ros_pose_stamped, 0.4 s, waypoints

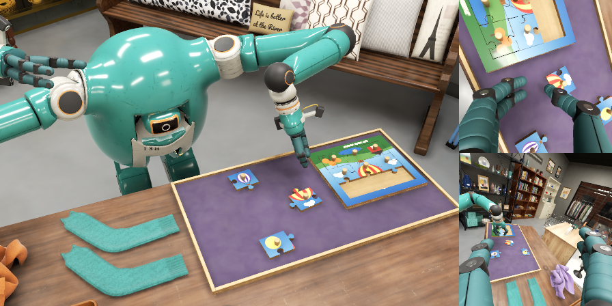R 368 -234 439, 53 84 -12, 81 -46 36, 126, tips 0 -75 146, 12 74 147, -12 74 147. L 453 284 88, 30 21 -93, 87 -46 17, 26, tips 0 22 146, 12 -21 147, -12 -21 147. Base. Camera 1187 -259 873, -69 31 -65, 42 91 -2
right_pose: {position: {x: 0.3682, y: -0.2338, z: 0.4391}, orientation: {x: -0.577, y: -0.475, z: -0.631, w: 0.208}}
right_gripper: {position: 0.1261}
right_thumb: {thumb_x: 0.0000, thumb_y: -0.0749, thumb_z: 0.1456}
right_index: {index_x: 0.0115, index_y: 0.0736, index_z: 0.1467}
right_middle: {middle_x: -0.0115, middle_y: 0.0736, middle_z: 0.1467}
left_pose: {position: {x: 0.4532, y: 0.2844, z: 0.0876}, orientation: {x: -0.836, y: -0.517, z: -0.184, w: 0.010}}
left_gripper: {position: 0.0262}
left_thumb: {thumb_x: 0.0000, thumb_y: 0.0222, thumb_z: 0.1456}
left_index: {index_x: 0.0115, index_y: -0.0212, index_z: 0.1471}
left_middle: {middle_x: -0.0115, middle_y: -0.0211, middle_z: 0.1469}
base: {forward: 0.0000, left: 0.0000, turn_left: 0.000}

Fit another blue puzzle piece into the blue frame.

right_pose: {position: {x: 0.3681, y: -0.2338, z: 0.4392}, orientation: {x: -0.576, y: -0.476, z: -0.631, w: 0.208}}
left_pose: {position: {x: 0.4083, y: 0.1792, z: 0.0803}, orientation: {x: -0.613, y: -0.787, z: -0.056, w: -0.039}}
left_gripper: {position: 0.0261}
left_thumb: {thumb_x: 0.0000, thumb_y: 0.0225, thumb_z: 0.1454}
left_index: {index_x: 0.0115, index_y: -0.0210, index_z: 0.1470}
left_middle: {middle_x: -0.0115, middle_y: -0.0221, middle_z: 0.1469}
base: {forward: 0.0000, left: 0.0001, turn_left: 0.000}
